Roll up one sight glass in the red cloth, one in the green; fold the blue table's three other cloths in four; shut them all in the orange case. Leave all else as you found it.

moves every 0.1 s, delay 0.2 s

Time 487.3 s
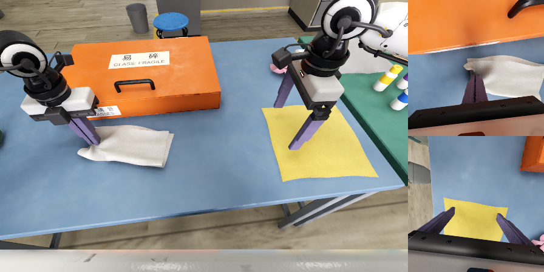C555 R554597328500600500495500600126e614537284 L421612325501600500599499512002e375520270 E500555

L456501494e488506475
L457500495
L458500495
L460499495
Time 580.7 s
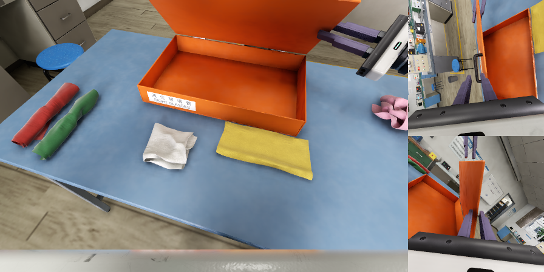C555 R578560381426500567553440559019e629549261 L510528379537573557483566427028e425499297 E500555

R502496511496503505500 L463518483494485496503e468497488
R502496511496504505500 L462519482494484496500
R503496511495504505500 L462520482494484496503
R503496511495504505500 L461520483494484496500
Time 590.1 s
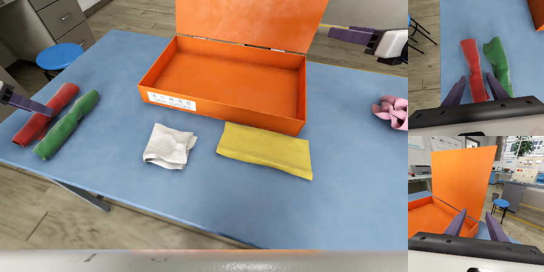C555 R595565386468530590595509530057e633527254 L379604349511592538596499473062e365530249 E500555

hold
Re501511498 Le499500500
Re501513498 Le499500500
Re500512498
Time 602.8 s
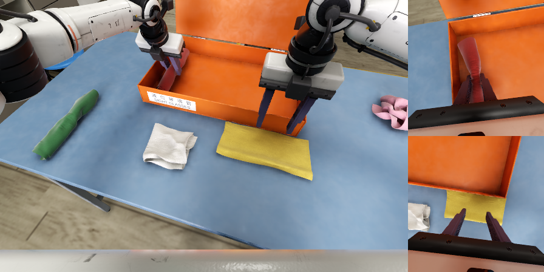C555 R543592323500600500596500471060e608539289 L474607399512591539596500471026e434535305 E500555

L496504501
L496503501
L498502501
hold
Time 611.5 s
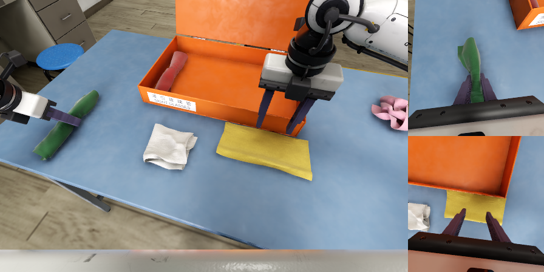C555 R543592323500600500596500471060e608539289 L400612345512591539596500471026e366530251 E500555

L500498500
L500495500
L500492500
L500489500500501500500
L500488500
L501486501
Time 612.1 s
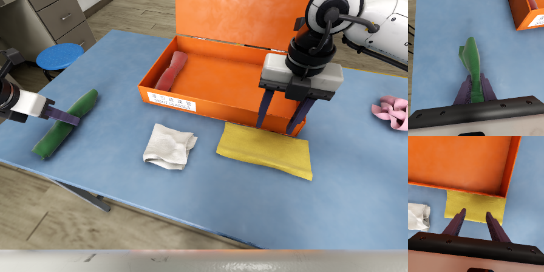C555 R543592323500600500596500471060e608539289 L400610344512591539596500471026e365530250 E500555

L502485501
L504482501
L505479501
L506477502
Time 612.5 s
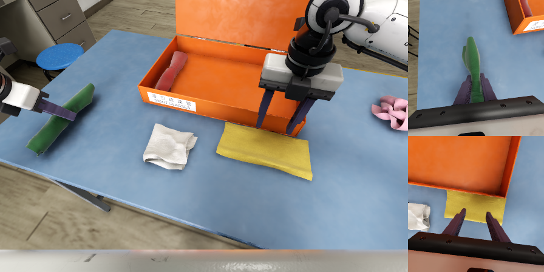C555 R543592323500600500596500471060e608539289 L400604345512591539596500471026e365529249 E500555

L507476503
L508477503
L511479504
L515481506
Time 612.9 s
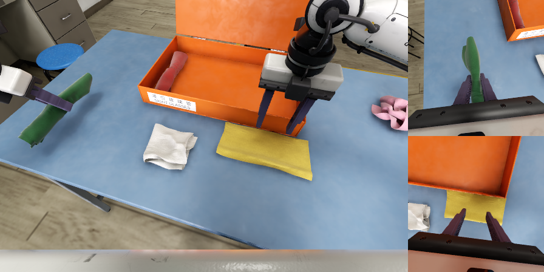C555 R543592323500600500596500471060e608539289 L403595345512591539596500471026e366527250 E500555

L519482508e506489514
L522483509e508487517
L524485510
L522487509
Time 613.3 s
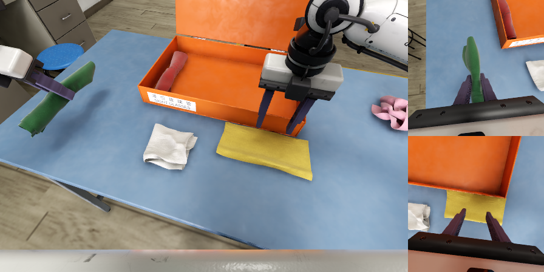C555 R543592323500600500596500471060e608539289 L410585348512591539596500471026e368522256 E500555

L519489507
L514491505
L508495504
L503498502
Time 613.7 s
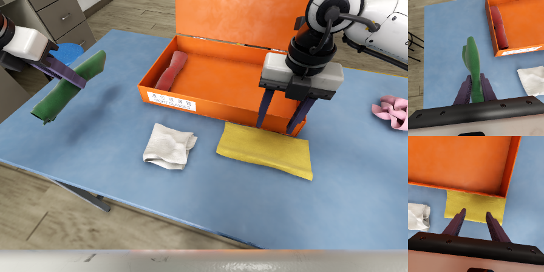C555 R543592323500600500596500471060e608539289 L419580352512591539596500471026e371519263 E500555

L501499500
hold
hold
hold
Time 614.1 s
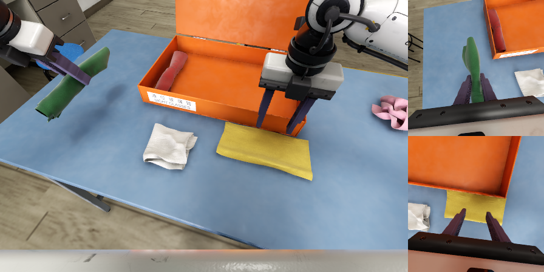C555 R543592323500600500596500471060e608539289 L421579353512591539596500471026e372519263 E500555

hold
L504499502
L509499504
L516499508
L523499511
L530499514
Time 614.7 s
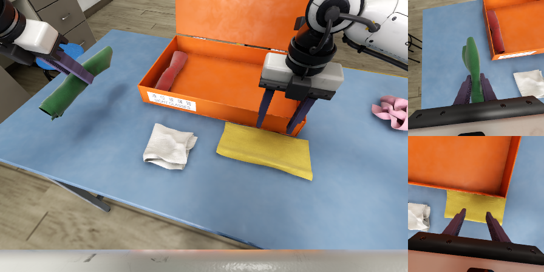C555 R543592323500600500596500471060e608539289 L423579354512591539596500471026e373519265 E500555

L534498516
L535498517e524490527
L535498517
L535498517
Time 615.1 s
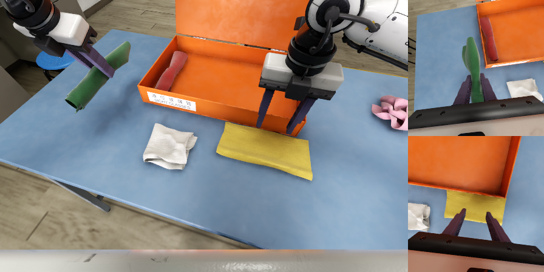C555 R543592323500600500596500471060e608539289 L437579360512591539596500471026e380516275 E500555

L536499517
L536500518
L535500518
L535500518
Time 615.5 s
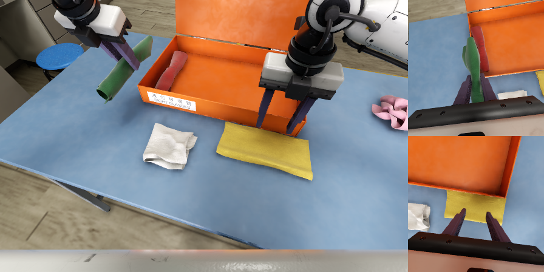C555 R543592323500600500596500471060e608539289 L452578368512592539596500471026e391513286 E500555

L535501518
L535502518
L534502518
L534502519
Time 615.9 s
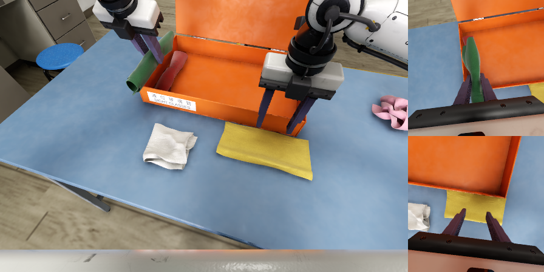C555 R543592323500600500596500471060e608539289 L469579377512592538596500471026e409514297 E500555

L533503518
L530505517
L527507516
L522511515
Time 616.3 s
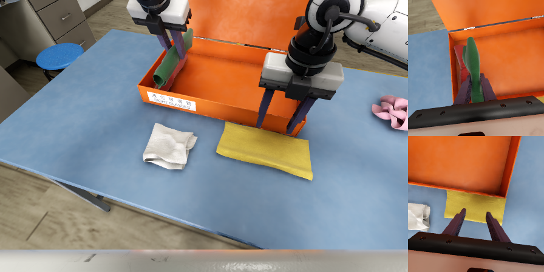C555 R543592323500600500596500471060e608539289 L482581384512592538596500471026e421516302 E500555

L518514514
L515516512
L513517511
L510517509
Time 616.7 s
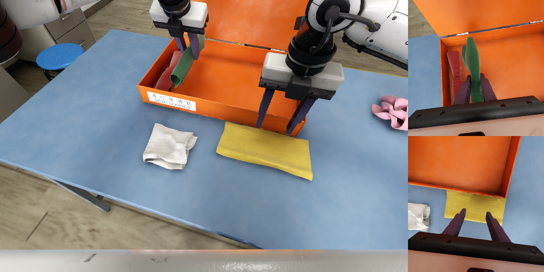C555 R543592323500600500596500471060e608539289 L491586390512592538596500471026e436521305 E500555

L507517507
L504517504
L501517502
L499516501
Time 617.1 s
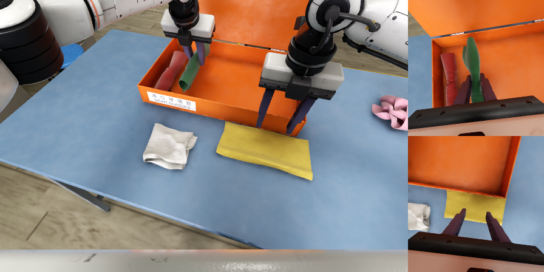C555 R543592323500600500596500471060e608539289 L495594394512591539596500471026e444527305 E500555

L498515501
L497514501
L496512501
L494509502
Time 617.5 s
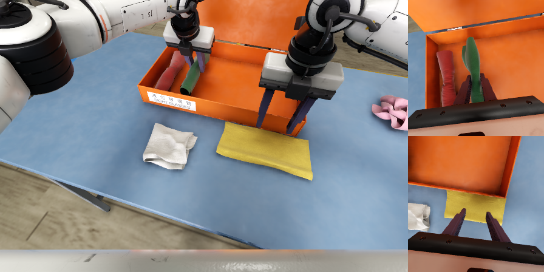C555 R543592323500600500596500471060e608539289 L495602394512591539596500470026e446532306 E500555

L493508502
L493508502
L494507502
L493506502
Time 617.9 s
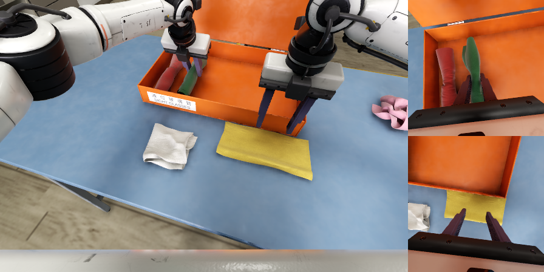C555 R543592323500600500596500471060e608539289 L492606395512591539596500471026e445534306 E500555

L493505502
L492504502
L492503502
L492502502
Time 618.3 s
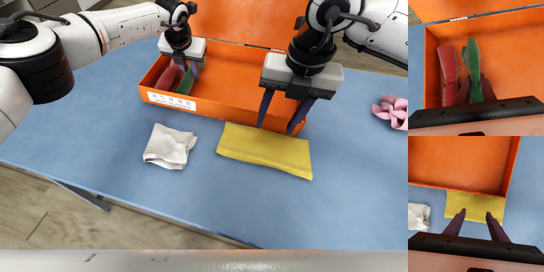C555 R543592323500600500596500471060e608539289 L489608396512591539596500471026e444535306 E500555

L493502502
L494502502
L495502502
L496502501
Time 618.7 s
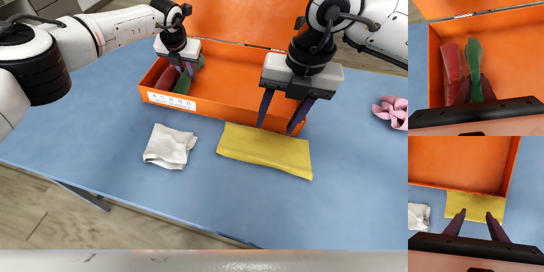C555 R543592323500600500596500471060e608539289 L486610397512591539596500471026e442536306 E500555

L497502501
hold
L498501500
hold
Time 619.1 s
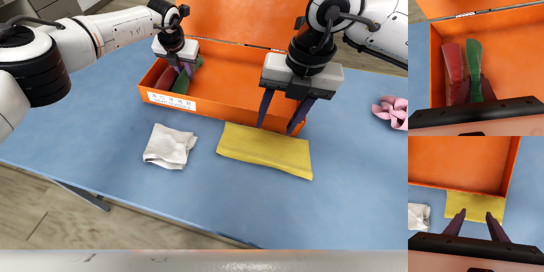C555 R543592323500600500596500471060e608539289 L485610397512591539596500471026e442537306 E500555

hold
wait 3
L499501500500499501517
hold
L500501500
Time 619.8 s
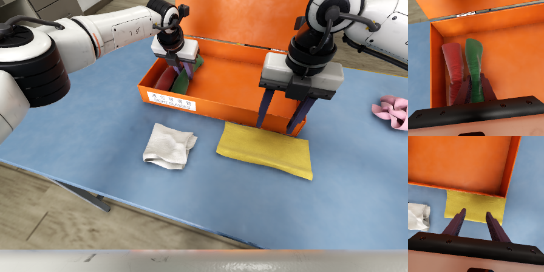C555 R543592323500600500596500471060e608539289 L485610397512591539596500471026e441537306 E500555

hold
hold
hold
hold
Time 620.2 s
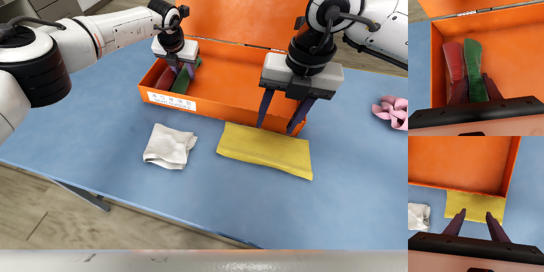C555 R543592323500600500596500471060e608539289 L484611397511591539596501471043e442537306 E500555

hold
L500498500
L500497499
L500494498
L499491497499501499500
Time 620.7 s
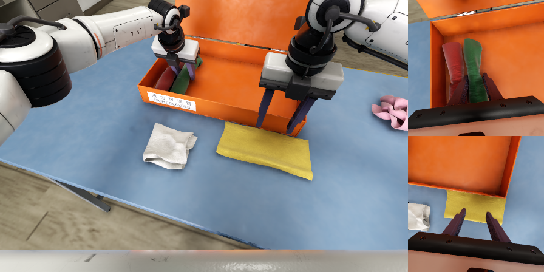C555 R543592323500600500596500471060e608539289 L484610397511591539596501471043e442537306 E500555

L498488496
L498486495500500500503
L499482493
L498478491e486480499
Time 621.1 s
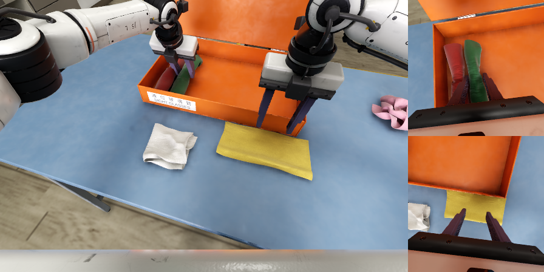C555 R543592323500600500596500471060e608539289 L484607396512592538596500471043e439534306 E500555

L496475489
L496474488499500499505
L495475484
L494478479498500500500
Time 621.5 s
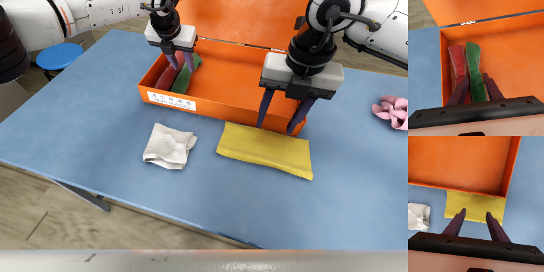C555 R543592323500600500596500471060e608539289 L483597392512591539596500471046e432526305 E500555

L492483472496499501500
L491488465494498501505
L489493457493498501500
L488496453492498502500
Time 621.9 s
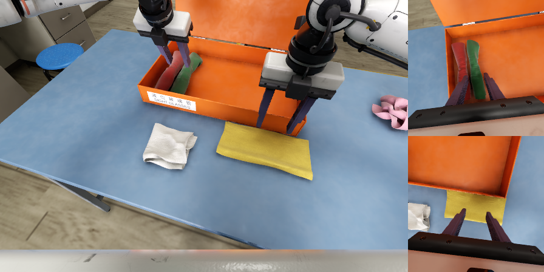C555 R543592323500600500596500471060e608539289 L480588383512592537596499471048e423518303 E500555

L487497451491498502500
L487499451491497502500
L488502453491497502500
L489505455490498502503
